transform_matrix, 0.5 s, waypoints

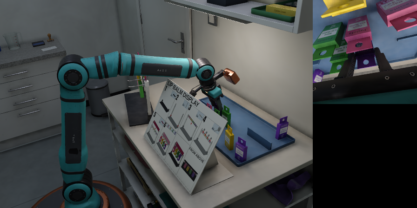R 738 -262 86, 34 -5 -94, 15 99 0, 45. Base. Camera -151 -1142 809, 46 74 -49, 82 -56 -8
matrix: -0.927 0.152 0.343 0.738 0.143 0.988 -0.054 -0.262 -0.347 -0.001 -0.938 0.086; gripper: 0.045
base: 0.000 0.000 0.000

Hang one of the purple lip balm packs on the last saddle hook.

matrix: -0.927 0.152 0.344 0.733 0.142 0.988 -0.055 -0.257 -0.348 -0.002 -0.937 0.159; gripper: 0.044
